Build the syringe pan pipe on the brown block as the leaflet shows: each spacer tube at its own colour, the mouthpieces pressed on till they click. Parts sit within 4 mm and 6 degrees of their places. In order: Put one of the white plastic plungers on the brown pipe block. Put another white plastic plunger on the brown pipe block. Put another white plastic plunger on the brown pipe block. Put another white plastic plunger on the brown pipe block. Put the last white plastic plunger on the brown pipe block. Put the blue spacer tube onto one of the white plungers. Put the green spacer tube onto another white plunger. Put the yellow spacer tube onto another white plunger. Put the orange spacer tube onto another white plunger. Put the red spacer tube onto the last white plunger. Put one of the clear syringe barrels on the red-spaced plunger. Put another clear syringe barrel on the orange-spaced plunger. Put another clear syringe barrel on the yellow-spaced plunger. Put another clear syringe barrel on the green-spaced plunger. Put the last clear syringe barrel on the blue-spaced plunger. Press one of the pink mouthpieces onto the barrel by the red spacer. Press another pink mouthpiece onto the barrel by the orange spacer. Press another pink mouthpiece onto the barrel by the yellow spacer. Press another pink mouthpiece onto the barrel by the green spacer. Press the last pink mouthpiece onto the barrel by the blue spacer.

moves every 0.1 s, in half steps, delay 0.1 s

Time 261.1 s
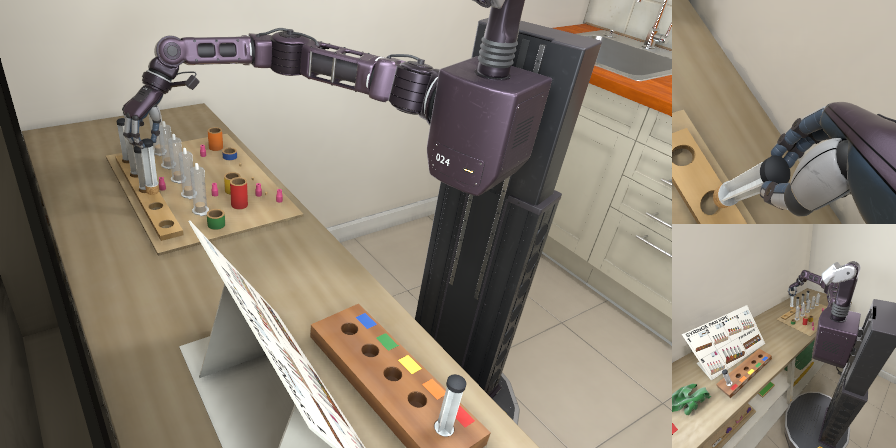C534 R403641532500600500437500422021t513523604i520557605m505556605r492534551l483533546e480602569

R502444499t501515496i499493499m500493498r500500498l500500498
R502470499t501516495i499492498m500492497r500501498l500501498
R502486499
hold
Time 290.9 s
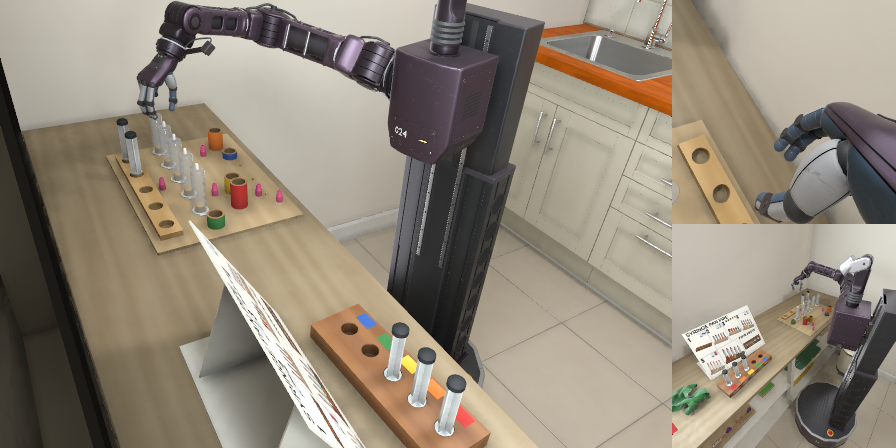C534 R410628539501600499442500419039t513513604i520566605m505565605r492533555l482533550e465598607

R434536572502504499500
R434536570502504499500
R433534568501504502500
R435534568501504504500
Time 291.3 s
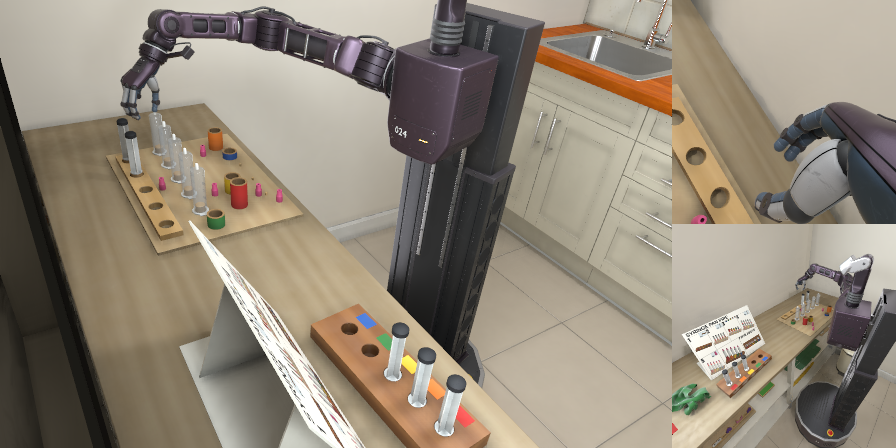C534 R395636554501600499440500420039t513513604i520566605m505565605r492533555l482533550e465600607

R442530563501504502500
R450526551501504502500
R466518535
R478512523
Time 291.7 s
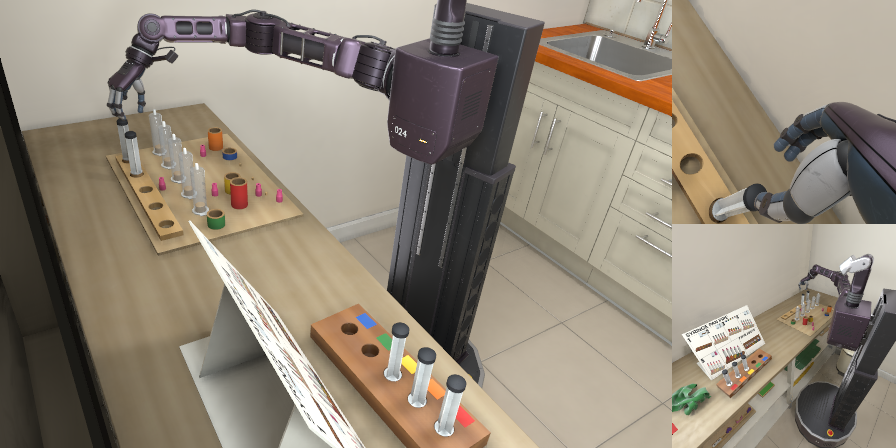C534 R383642567500600499438500422039t513513604i520566605m505565605r492533555l482533550e461600601

R491504512
hold
hold
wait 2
R504512499t500501500
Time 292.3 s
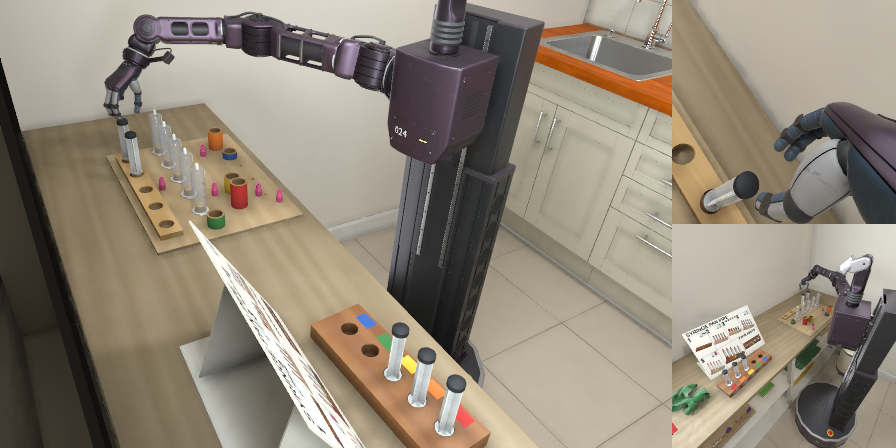C534 R381643569500600500438500422039t513513604i520566605m505565605r492533555l482533550e459601597

R504524499500502500500t500506500i499497500m500497500
R504538499t500501500i499500500m500499500
R503546497t500507499i499496500m500496499r500500499
R503546497t500499500i500499500m499500500r500501500
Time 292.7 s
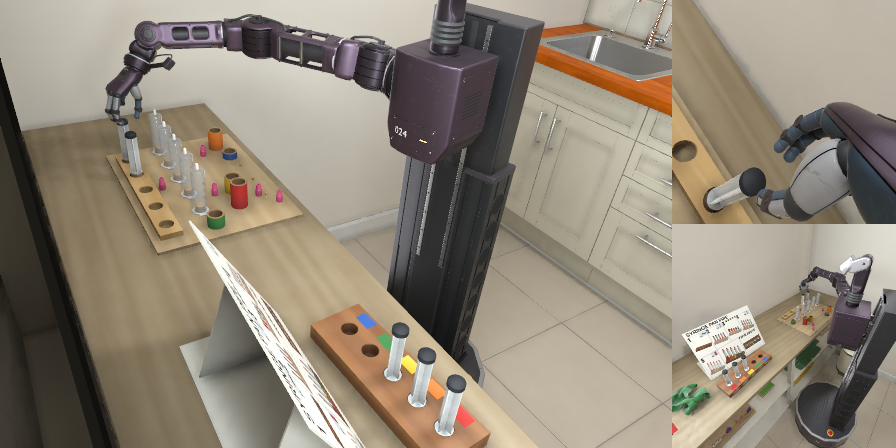C534 R381648569500600500437500422034t513517604i520564605m505563605r492533555l482533550e460602598

R503538497t500503500i501496500m500495500
R504524499t500502500i501496500r500500501
R504512499t500503500i500496500m500495500
Rt500503500i500496500m500495500
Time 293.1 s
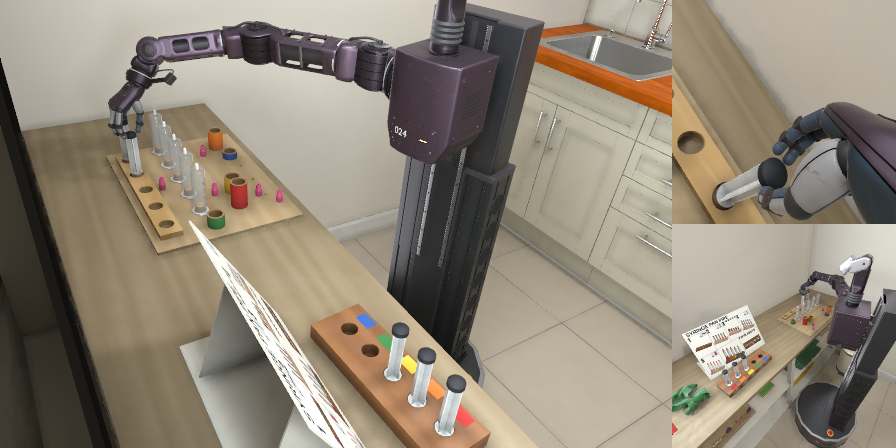C534 R381657569500600500437500422028t513519604i520560605m505559605r492534555l482533550e459605597

R504500499i500496500m500495500
Rt500498500i500496500m500501500
Ri500495500m500501500
Rt500504500i500499500m500497499
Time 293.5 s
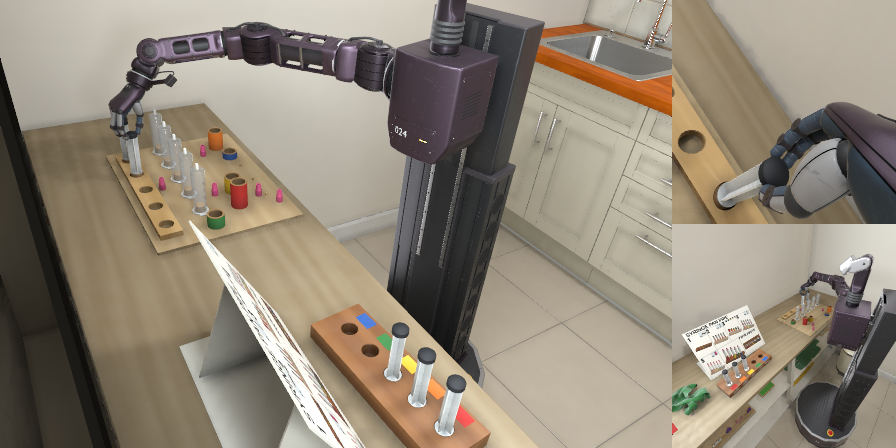C534 R381657569500600500437500422025t513519604i520556605m505556605r492534556l482533550e459606597

R504490499t501512498i499498499m500494498r500500498l500500498
R504476499t501511498i499499499l501500498
R504454499t501510498i499497499r500500497
R504430499t501511497i499495498m500494498l501500498
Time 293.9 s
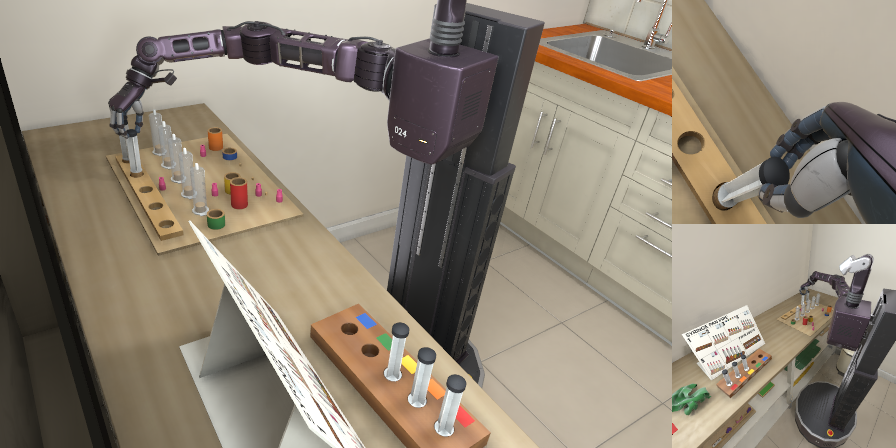C534 R381654569500600500437500422022t513521604i520556605m505555605r492534554l482533548e460604598

R510412492500498500500r500500498
R517402483t501512497i499494499m500492498r500500498l500500498
R533406467t501514496i499493498m499492497r500500498l500500498
R552428450502498499500t501516496i499492498m499491497r500500498
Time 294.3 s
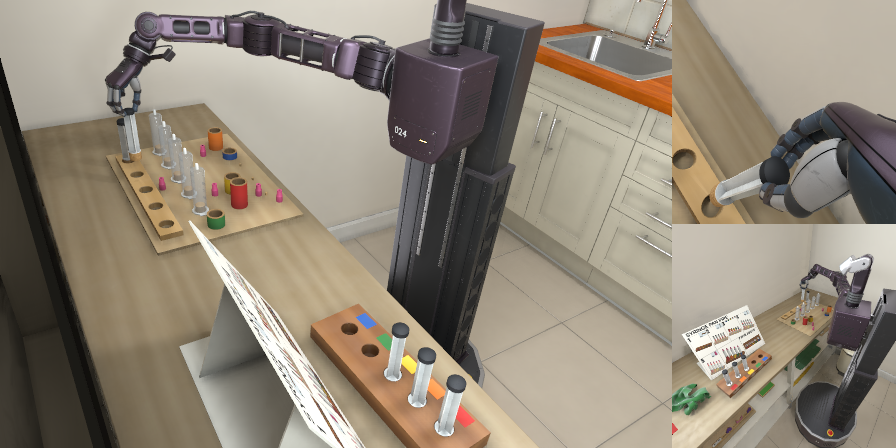C534 R382639567500600499438499422021t513521604i520556605m506555605r492533552l483533546e460600599

R566454434t501517495r500500498l500500498
R573482425r500500498l500501498
R576500420r500501498
R579508417
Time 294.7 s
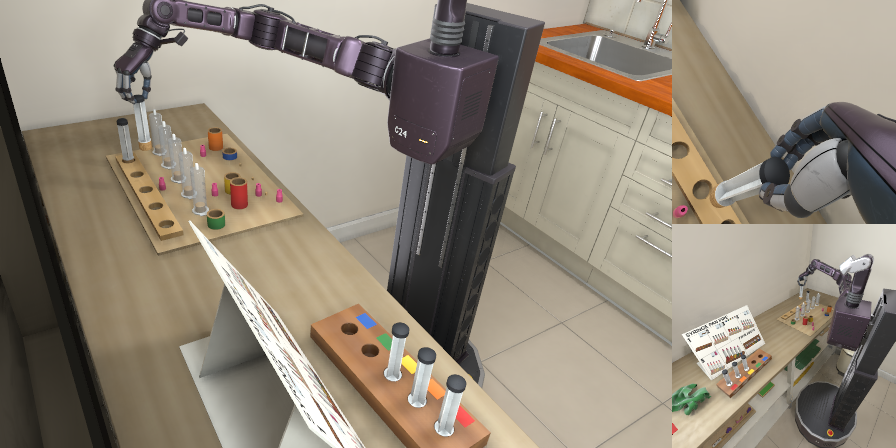C534 R394628555500600501438500422021t513522604i520555605m505554605r492533549l482533544e464599606

R580512419499498498500
R580512419
R579512417m500491496r499501499l500501499e497492492
R577512418e493486486
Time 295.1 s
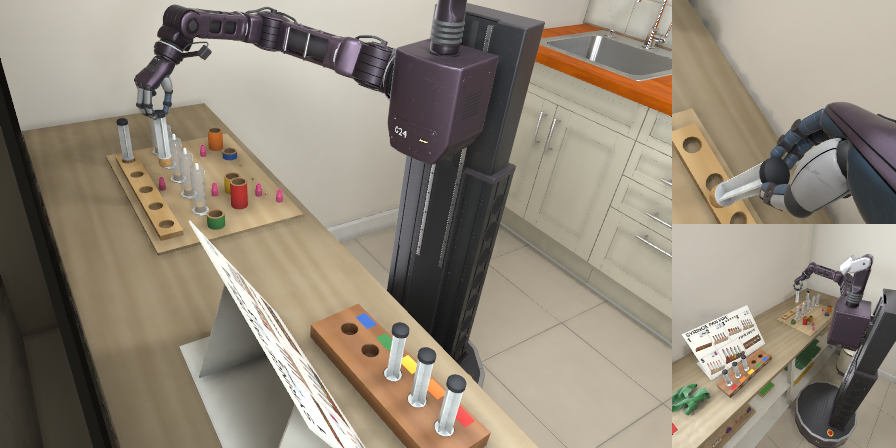C534 R410630539500600501438500421021t513522604i520555605m505555605r492534548l482534543e465600608

R578510420
R578510420500498500500
R580510419
R578510420499498498500
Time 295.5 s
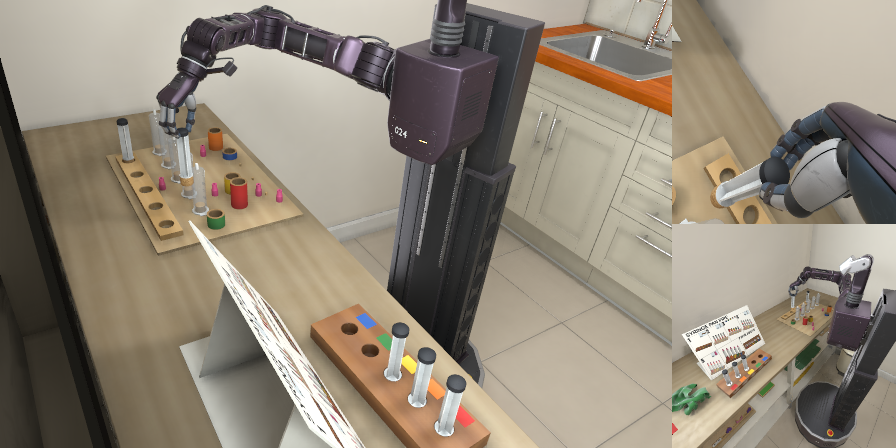C534 R426632522499600501439500421021t513522604i520555605m505554605r491535547l482535542e463598603

R576510420
R576510420e478474438
R576510422e480472433
R578510421498498501500t500517495r500501500
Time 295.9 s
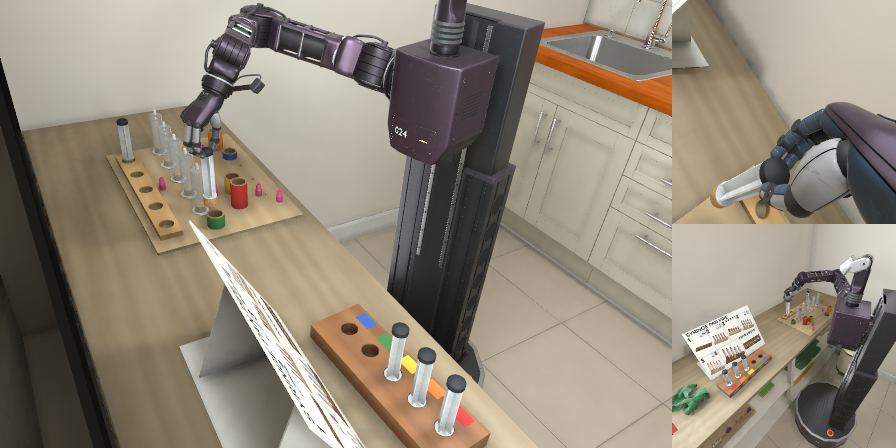C534 R442635505500600501440501420021t513522604i520555605m505554605r491535547l482535542e458593592

R578512421
R576510420500498500500
R576510420e494480400
R578510420e501478400
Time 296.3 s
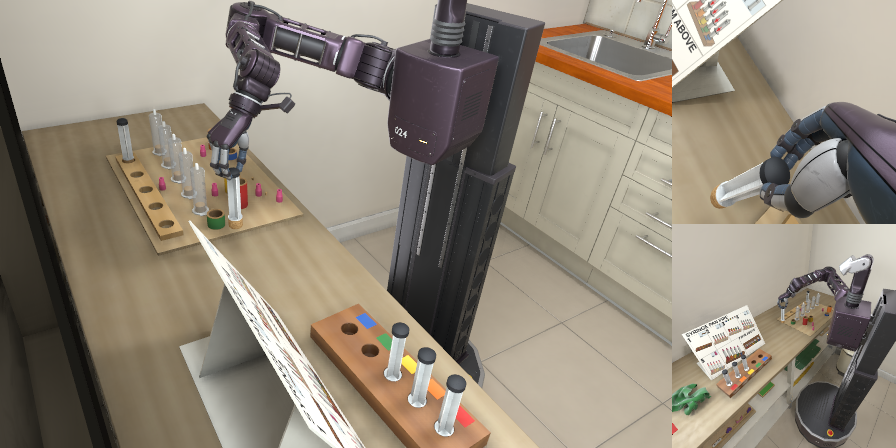C534 R458637489500600500440500420021t512522604i520555605m505555605r491536547l482535542e455589573

R578510421
R578510421e518478396
R578510421498498501500e529472396
R576508422e536478398
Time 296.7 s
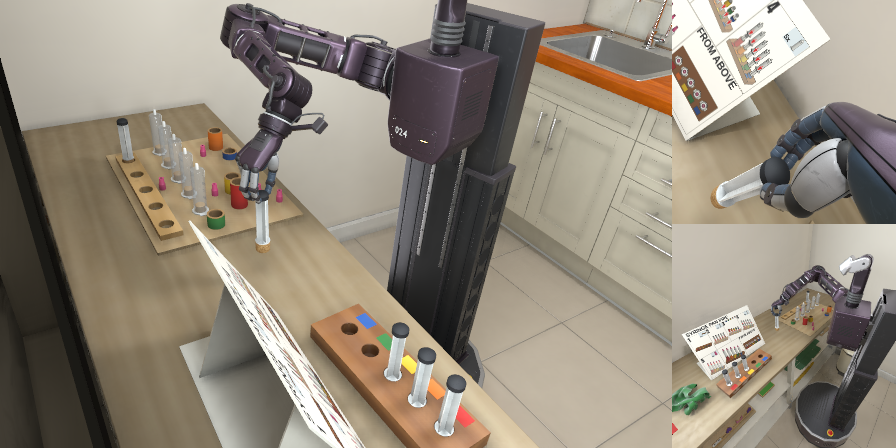C534 R474640472500600501441501420021t512522604i520555605m505555605r491536547l482535542e457584551

R578508421500498500500e547474399
R578510421e553480403
R578510420e556494406
R578510421498498501500e558508412
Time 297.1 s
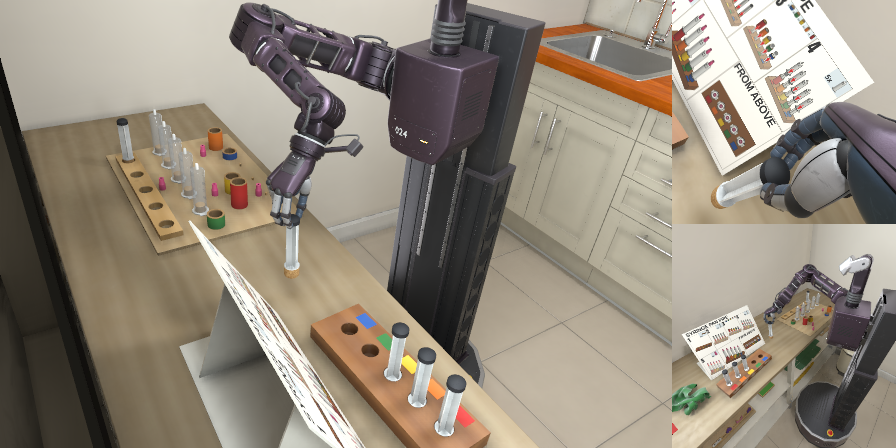C534 R490642456500600501441501419021t512522604i520555605m505555605r491536547l482535542e467579529

R578510421e562512417
R576508422e566516422
R576508422e565532426
R578510421e564558429
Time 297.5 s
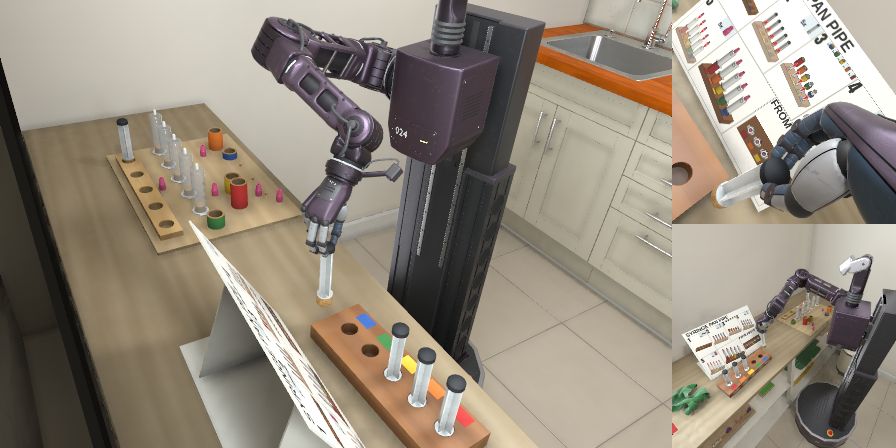C534 R506644440500600501442501419021t512522604i520555605m505555605r491536547l482535542e480581511

R572510428500498500500e563564438
R564510435e565548450
R550506449e559522464
R535504467
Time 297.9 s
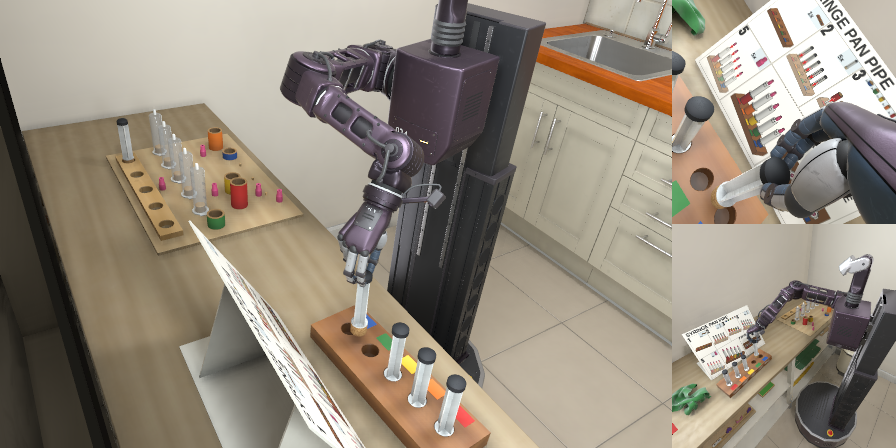C534 R521646424500600502443501418021t512522604i520555605m505555605r491536547l482535542e494592498

R519502483
R506500494
hold
hold
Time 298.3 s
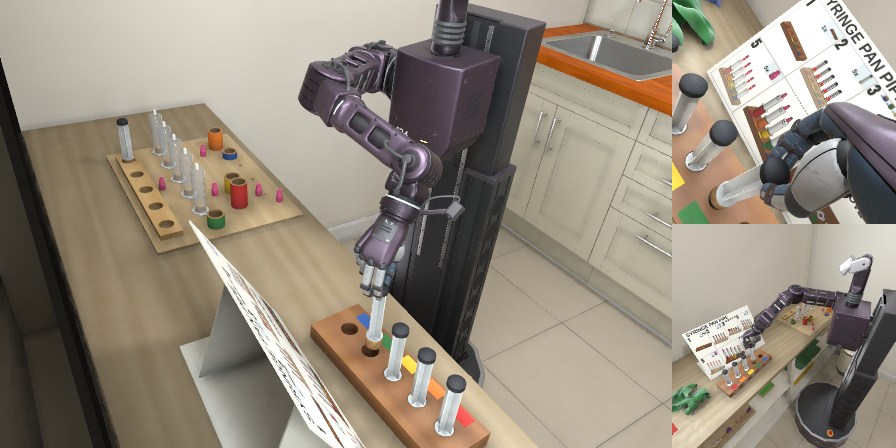C534 R526647419500600501443501418021t512522604i520555605m505555605r491536547l482535542e501594495

hold
R503498501
hold
hold
R501498502
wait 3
R501506502498502501500
R499512503498506501500
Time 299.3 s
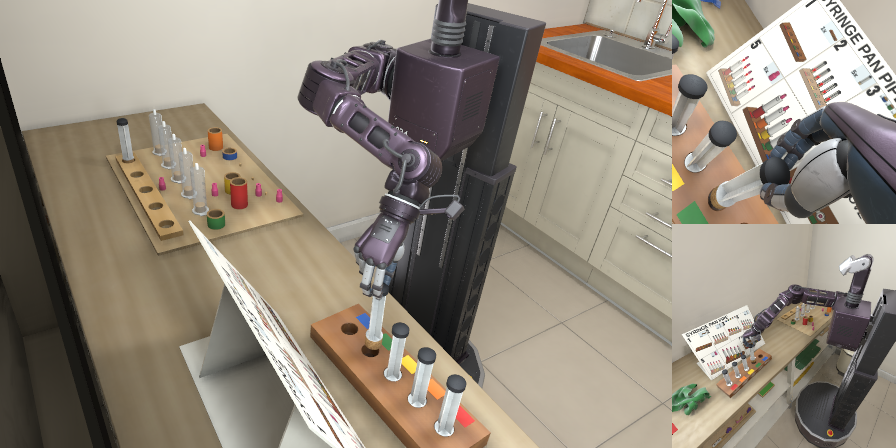C534 R526647419500600501443501418021t512522604i520555605m505555605r491536547l482535542e501594495

R499516503
R501516502e501518496
R501516502e497526497
R501514502500502500500e497522499
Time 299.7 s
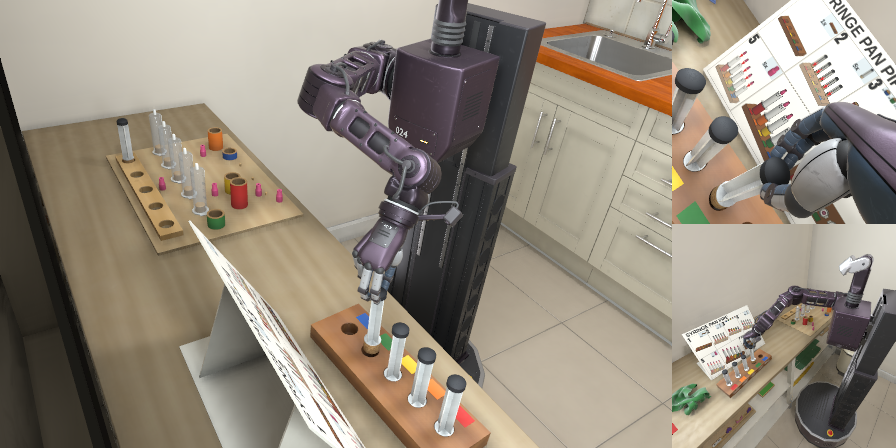C534 R525650420500600500441500419021t512522604i520555605m505555605r491536547l482535542e500596494

hold
hold
hold
R501510502
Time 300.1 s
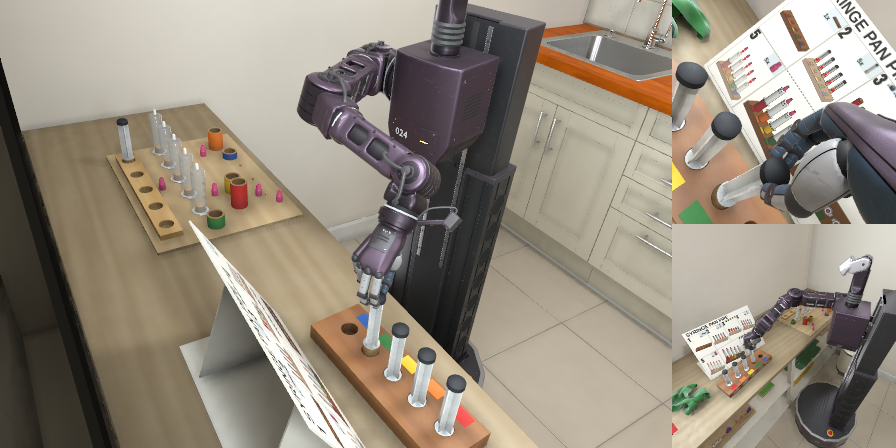C534 R525652420500600500440500420021t512522604i520555605m505555605r491536547l482535542e500599494

R501520502
R500524500
R502522499
R503512501
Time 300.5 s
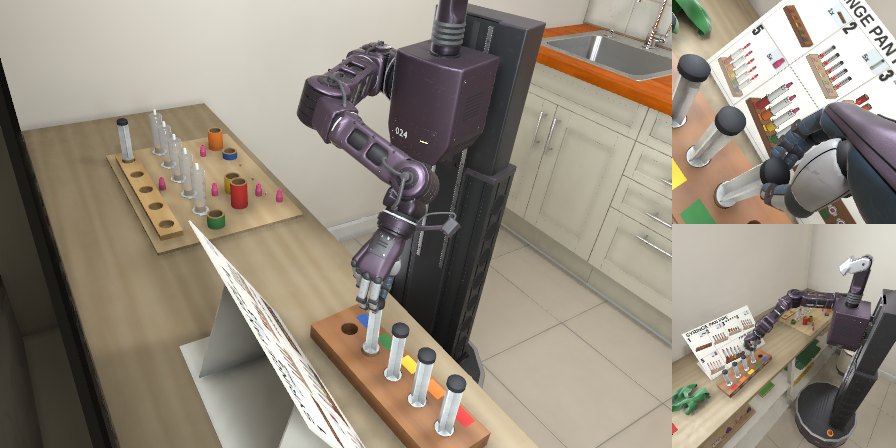C534 R525655420500600500440500420021t512522604i520555605m505555605r491536547l482535542e500601494

hold
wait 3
R501500502
hold
R500500500
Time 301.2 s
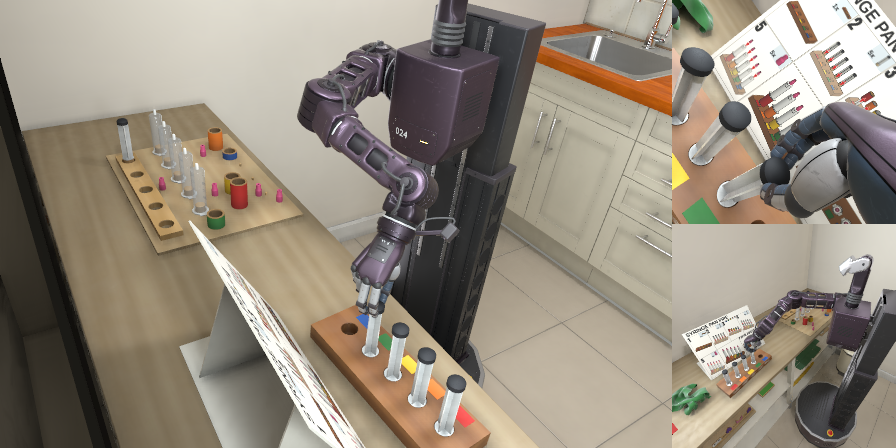C534 R525657420500600500440500420020t512522604i520555605m505555605r491536547l482535542e500602494

R500500500
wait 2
Rt500509498i500496499m500495498
R501498502t499500500i500499500m500499500
R501496502t500498500i500502500m500502500
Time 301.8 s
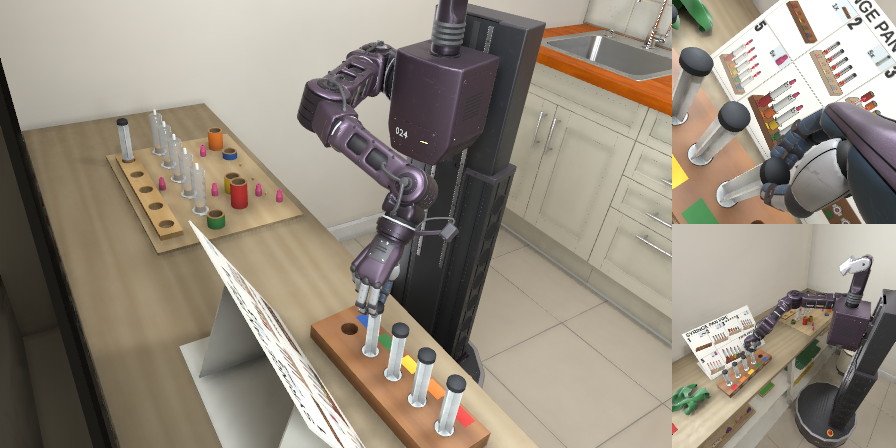C534 R525657420500600500440500420021t512522604i520555605m505555605r491536547l482535542e500602494

R503494501t500496500i500505500m500504500
R503482501t501493500i500509500m500510500r500500501l500500501
R499468504r500499504l500498504
R484456516500496500500t500497500r500499503l500499503
